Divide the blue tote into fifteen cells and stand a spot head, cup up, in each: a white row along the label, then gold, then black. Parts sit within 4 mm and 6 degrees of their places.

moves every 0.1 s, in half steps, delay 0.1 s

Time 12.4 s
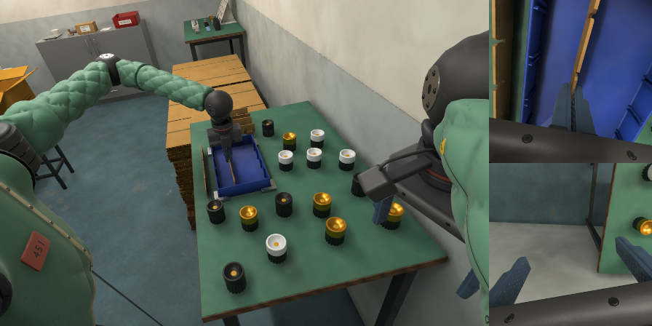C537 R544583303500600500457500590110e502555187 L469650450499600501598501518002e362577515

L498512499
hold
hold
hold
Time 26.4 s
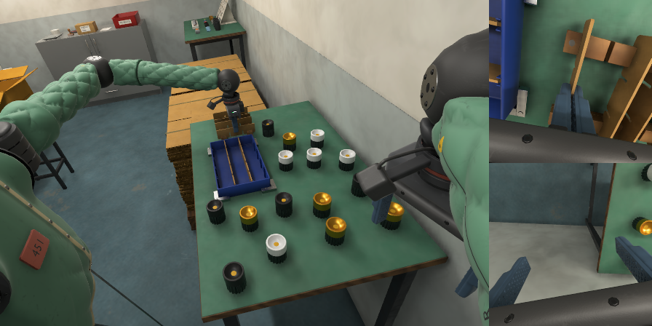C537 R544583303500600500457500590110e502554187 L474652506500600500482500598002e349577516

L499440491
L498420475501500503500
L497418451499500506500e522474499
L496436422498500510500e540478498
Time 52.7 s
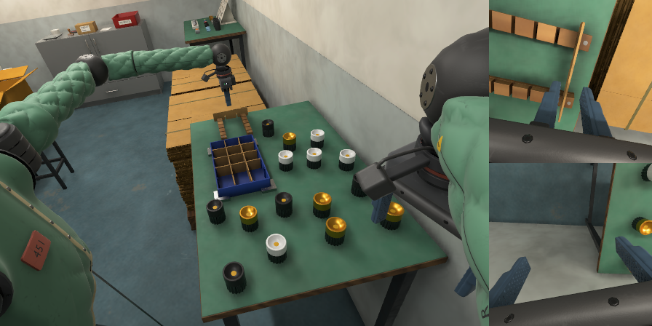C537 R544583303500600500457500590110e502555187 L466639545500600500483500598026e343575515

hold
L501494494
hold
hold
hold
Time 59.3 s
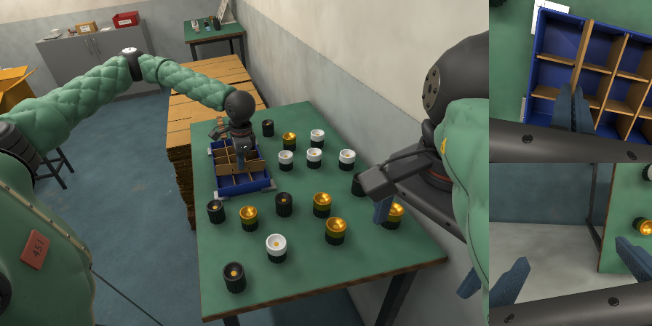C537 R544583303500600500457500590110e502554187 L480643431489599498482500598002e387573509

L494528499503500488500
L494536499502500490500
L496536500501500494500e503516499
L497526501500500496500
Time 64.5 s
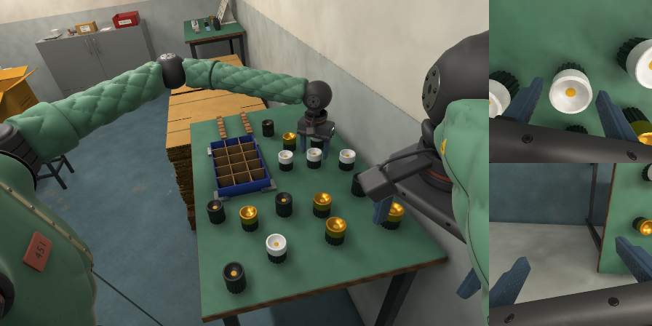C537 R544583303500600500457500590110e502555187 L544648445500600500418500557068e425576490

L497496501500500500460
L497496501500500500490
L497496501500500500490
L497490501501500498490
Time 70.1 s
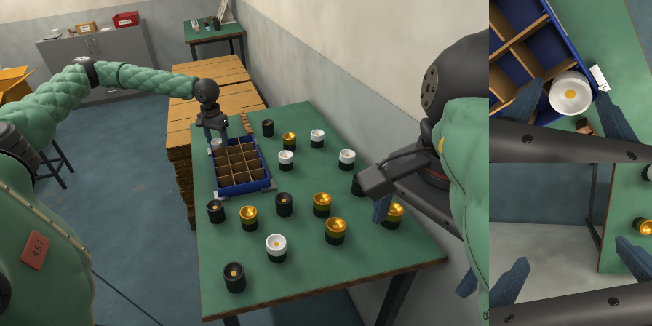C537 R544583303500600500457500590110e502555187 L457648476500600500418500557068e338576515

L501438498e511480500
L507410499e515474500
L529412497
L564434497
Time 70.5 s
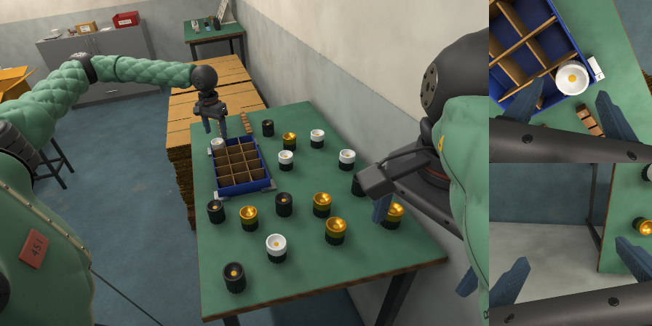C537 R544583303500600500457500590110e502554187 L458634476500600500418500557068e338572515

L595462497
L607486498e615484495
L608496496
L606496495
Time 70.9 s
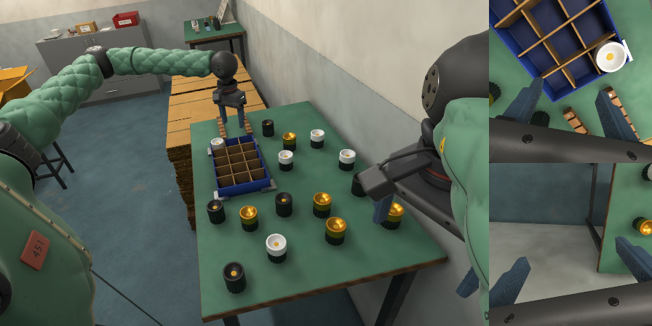C537 R544583303500600500457500590110e502555187 L478628476499600500418500557068e355569515

L609496494
L608496496e612496476
L608498496e615496471
L609498499e614500466
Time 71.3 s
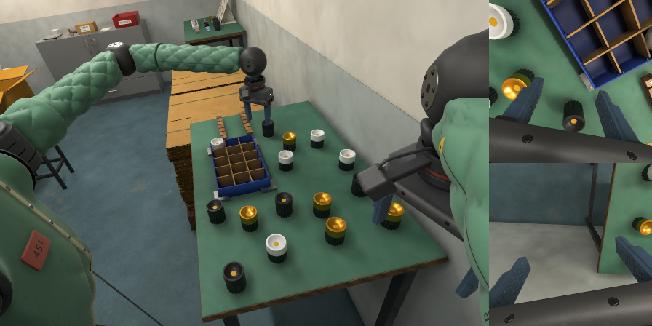C537 R544583303500600500457500590110e502555187 L501627475499600500418500557068e377567511

L612498498e612500461
L607498498
L607498498
L607496498
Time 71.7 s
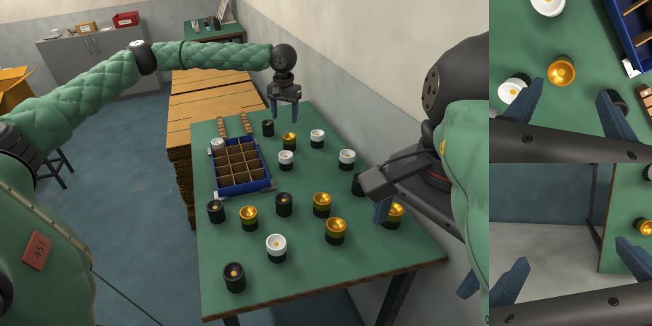C537 R544583303500600500457500590110e502555187 L525627475499600500418500557068e399566504

L605502499e610510440
L603508498e608514435
L583526498e595522440
L552548500e566534456
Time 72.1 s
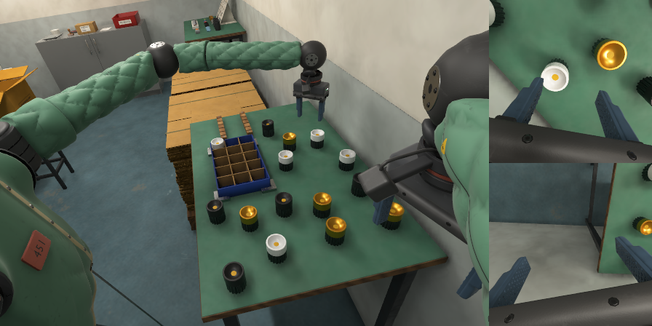C537 R544583303500600500457500590110e502554187 L547629474499600499418500558068e419567493

L520552504e539534475
L506538502
L497522501
L496508500
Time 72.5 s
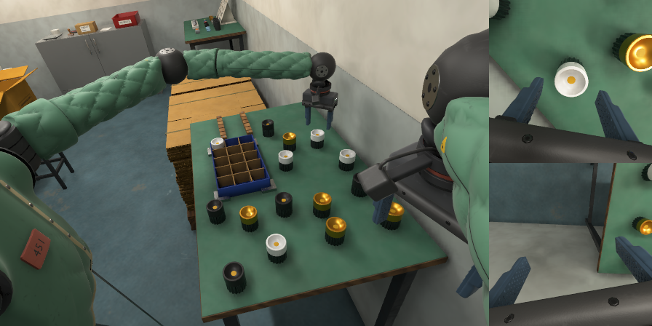C537 R544583303500600500457500590110e502554187 L553638474500600500418500557068e426571489

L497500501
hold
hold
hold
hold
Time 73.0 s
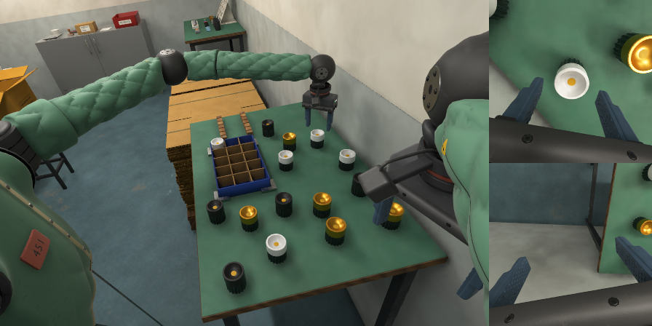C537 R544583303500600500457500590110e501554187 L553639474500600500418500558068e426572489

L494496504
hold
hold
hold
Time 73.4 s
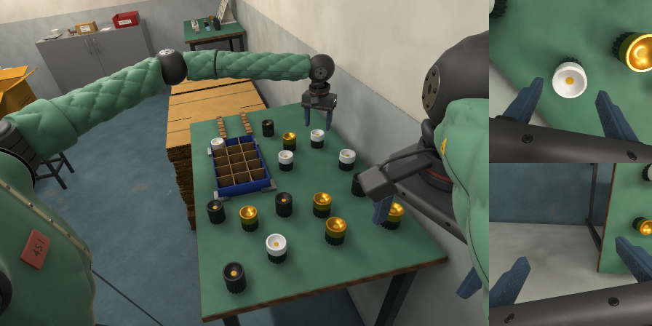C537 R544583303500600500457500590110e502554187 L552639474500600500418500557068e426572489

L497512501
L497524501
L497534501
L497536501
L497530501
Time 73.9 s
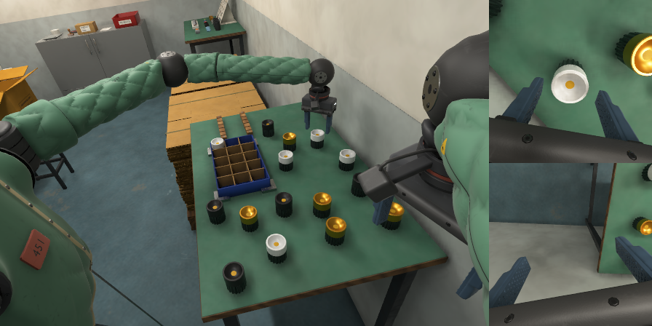C537 R544583303500600500457500590110e502554187 L552643474500600500418500557068e426575489

L497516501
hold
L496500500
hold
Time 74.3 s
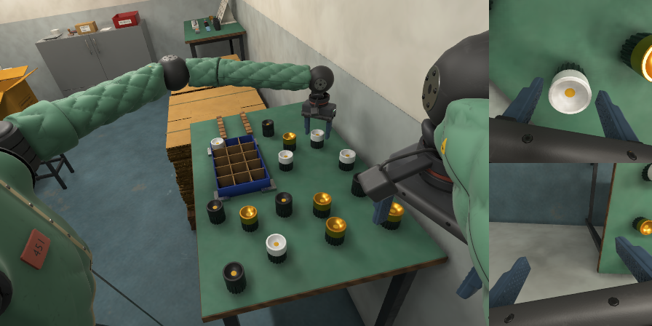C537 R544583303500600500457500590110e502554187 L552648474500600500418500557068e426577489

hold
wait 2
L498496499
hold
hold
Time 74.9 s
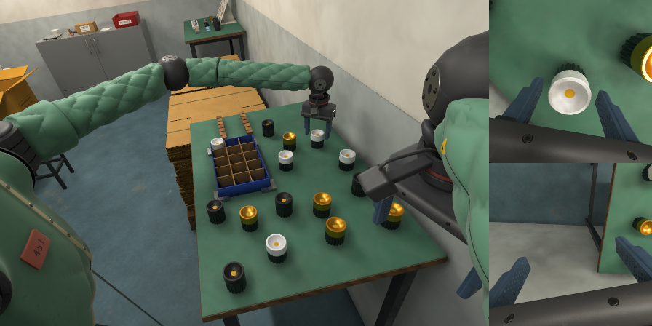C537 R544583303500600500457500590110e502554187 L552648474500600500418500557068e426577489

L497498501
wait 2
L498496499500500500460
L498496499500500500460
L497498501501500498460
L497498501501500498460
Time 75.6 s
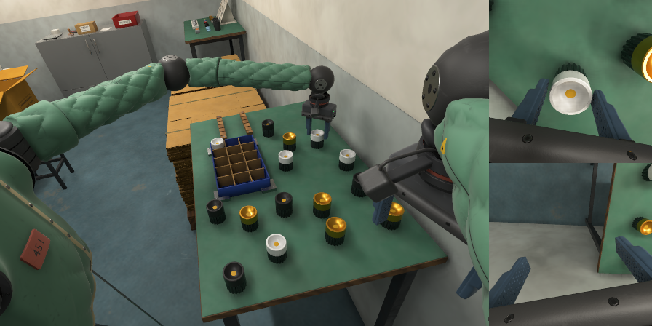C537 R544583303500600500457500590110e502554187 L552648474500600500418500557049e426577489

L497498501500500500490
L497498501500500500490
L496486500500500500490e515498489
Re507502509 L496466500e513488490
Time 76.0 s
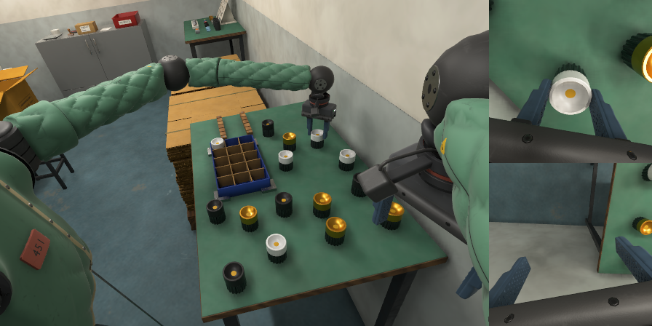C537 R544583303500600500457500590110e502554187 L552648474500600500418500557049e426577489

L487438499e506480496
Re511508511 L473412497e490468504
L448408495e468462519
L421432490e450474531
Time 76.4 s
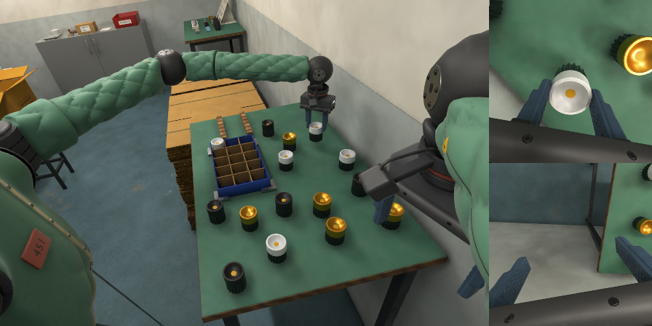C537 R544583303500600500457500590110e502554187 L550637474500600501418500557049e423571491

L403454489
L390476488
L385492488
L388496487e422504536
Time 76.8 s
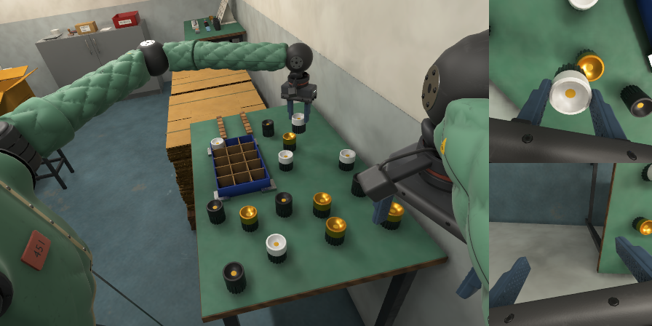C537 R544583303500600500457500590110e502555187 L531627471501600501418500557049e407566500

L387498485e419498533
L387498485
L383498485
L386496486
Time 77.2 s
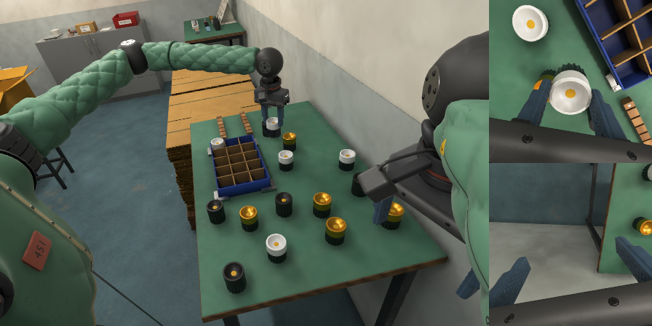C537 R544583303500600500457500590110e502555187 L505627468501600501418500558049e382566510

L386498486e417506521
L388498487e419506518
L388498487e416504514
L389500485
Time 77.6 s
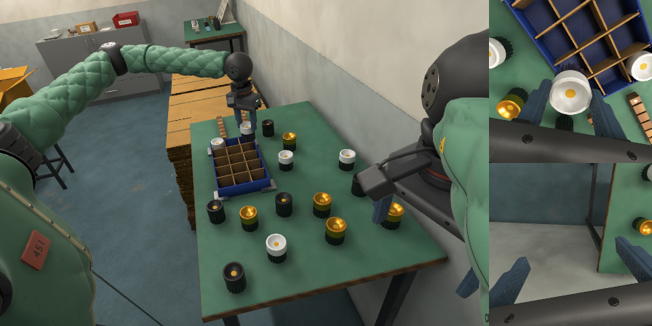C537 R544583303500600500457500590110e502555187 L485627466501600501418500558049e367567513

L397502487
L413504489
L436508492
L463512495
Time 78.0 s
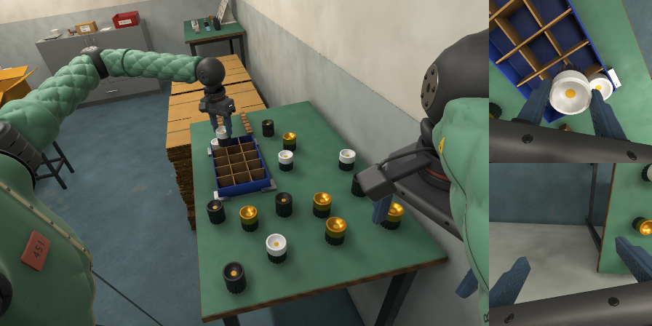C537 R544583303500600500457500590110e502555187 L464628463501600500418500558049e349569515

L484510497
L494504499
L496498498
hold
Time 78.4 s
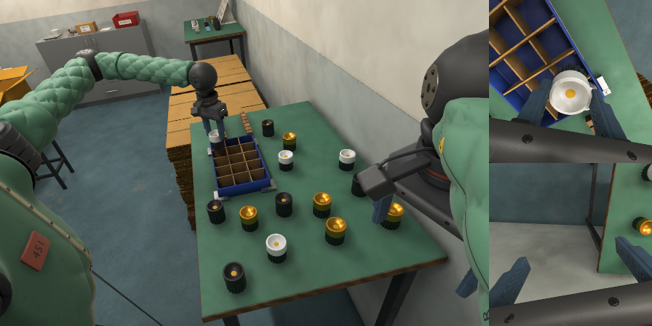C537 R544583303500600500457500590110e502555187 L459630462500600500418500557049e345570515

hold
hold
hold
L501498498
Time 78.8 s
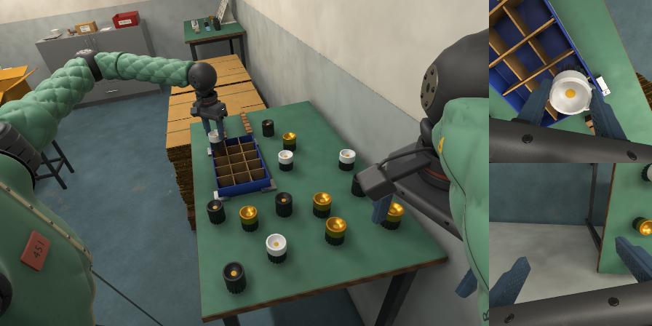C537 R544583303500600500457500590110e502555187 L459630462500600500418500557049e344570515

hold
hold
hold
L498514499
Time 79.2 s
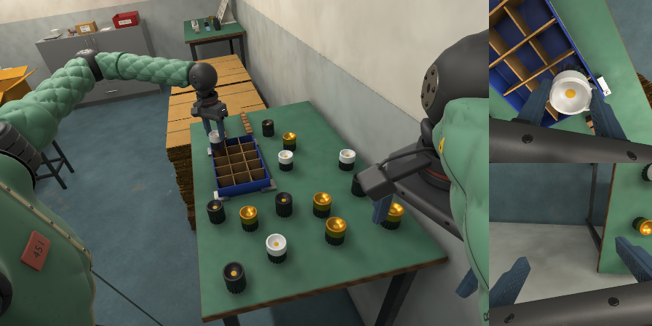C537 R544583303500600500457500590110e502555187 L459630462500600500418500557049e345571515

L498530499
L498540499e513510501
L497542501e508508501
Re506496507 L498546499e513512501
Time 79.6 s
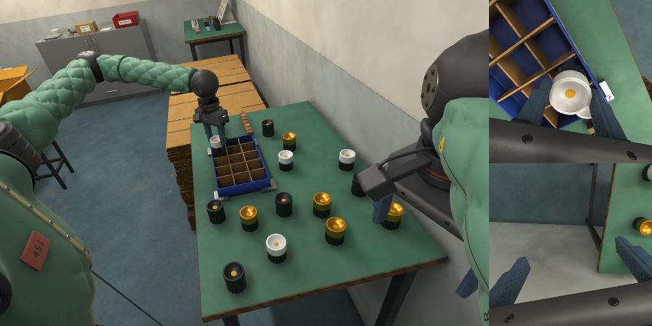C537 R544583303500600500457500590110e502555187 L460637462500600500418500557049e345572515

L498548499e510518502
L498538499e513512501
L496528500e508512501
L498506499
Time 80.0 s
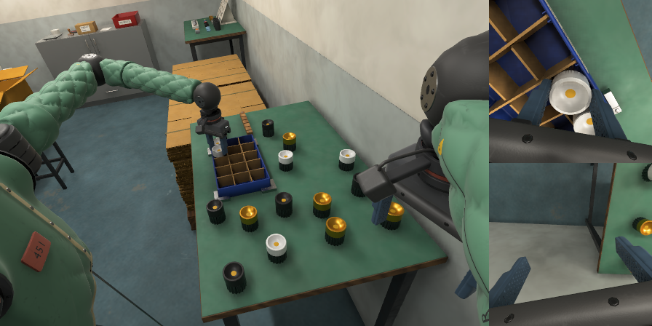C537 R544583303500600500457500590110e502555187 L459647462500600500418500558049e346575515

L498502499
hold
hold
L498500499500500500519
hold
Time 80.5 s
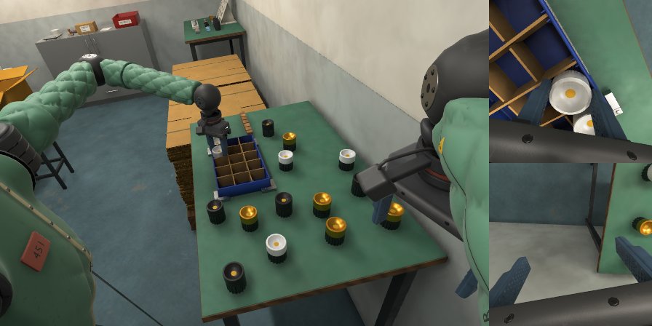C537 R544583303500600500457500590110e502555187 L459647462500600500418500558049e346575516

hold
hold
L498492499
L498476499
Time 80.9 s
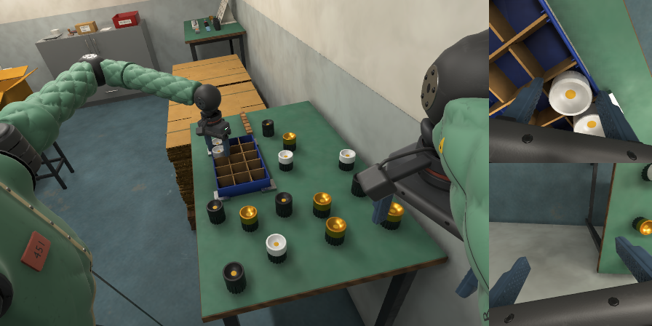C537 R544583303500600500457500590110e502555187 L459648462500600500418500558068e346575516

L501456498
L510434496
L525420491
L555436482e569470497
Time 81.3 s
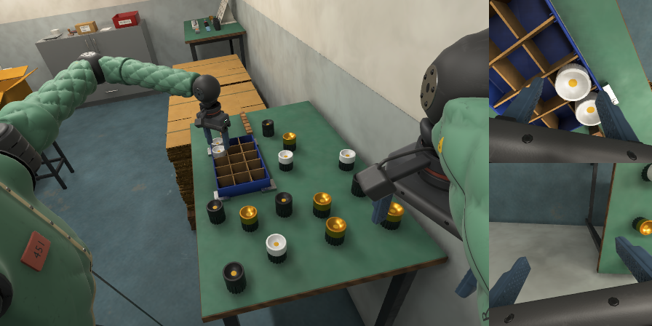C537 R544583303500600500457500590110e502555187 L461638462500600500418500558068e346573515

L583464474
L598488470
L600496469
L600498469
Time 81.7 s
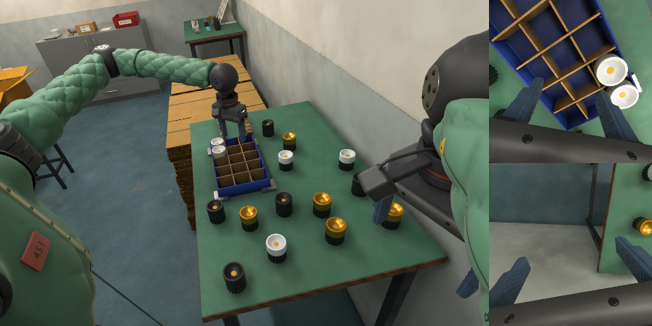C537 R544583303500600500457500590110e502555187 L478631457500600500418500557068e363568514

L599496471
L597496472e611496469
L599498471e611496465
L595500471e605500462
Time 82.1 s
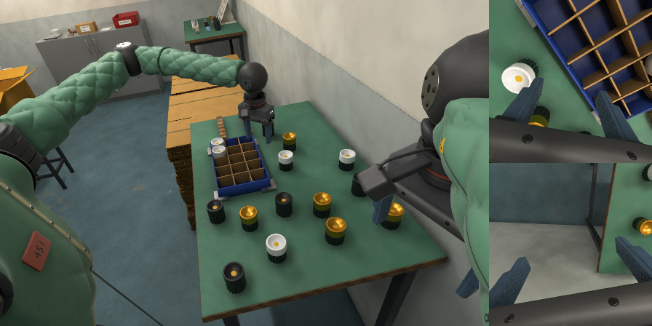C537 R544583303500600500457500590110e502555187 L500631451499600500418499557068e385567509

L590506473e594510464
L570518480e577512467
L544532488
L522534494
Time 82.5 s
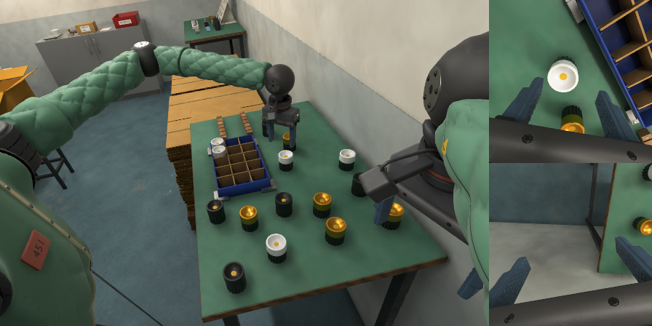C537 R544583303500600500457500590110e502554187 L517634446499600500418499557068e403567502

L507524499
L497512501
hold
hold
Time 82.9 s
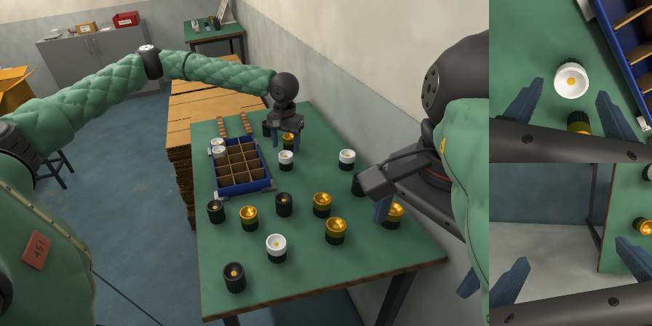C537 R544583303500600500457500590110e502555187 L519639445500600500418500557068e406570501

hold
hold
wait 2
L495498502
hold
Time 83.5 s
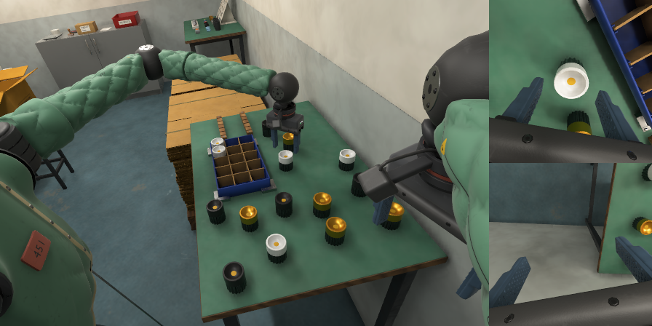C537 R544583303500600500457500590110e502555187 L519639445500600500418500558068e406570501

hold
hold
L497510501
L499522502
L497534503
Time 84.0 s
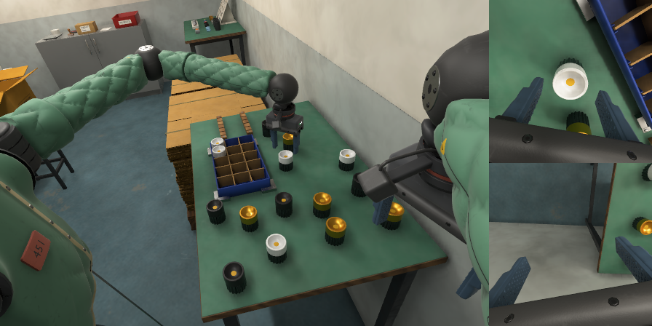C537 R544583303500600500457500590110e502555187 L519642445500600500418500558068e406571501

L497536501
L497530501
L497516501
L497506501
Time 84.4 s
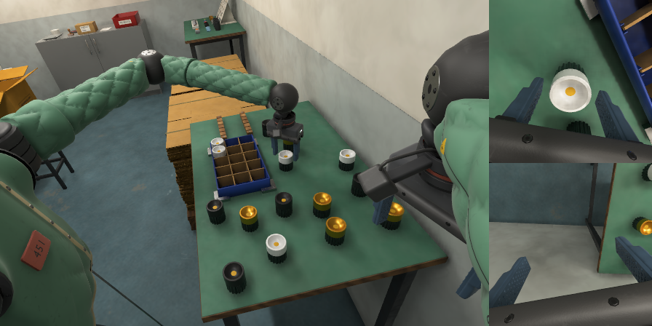C537 R544583303500600500457500590110e502555187 L519648445500600500418500558068e406574501

hold
hold
hold
L497498501498500499460
L497496501498500499460
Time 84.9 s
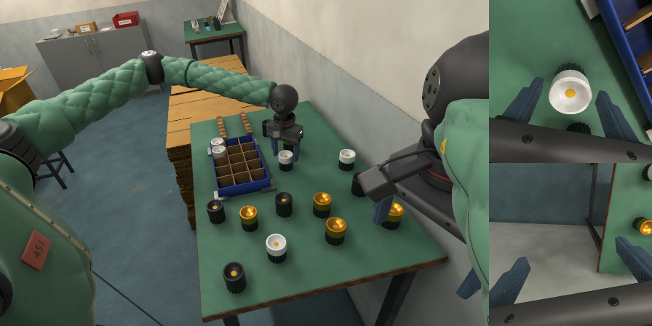C537 R544583303500600500457500590110e502555187 L519648445500600500418500558068e406575501

L497496501500498500460
L497496501500498500490
L497486501500500500490e511492494
L496468500500500500490
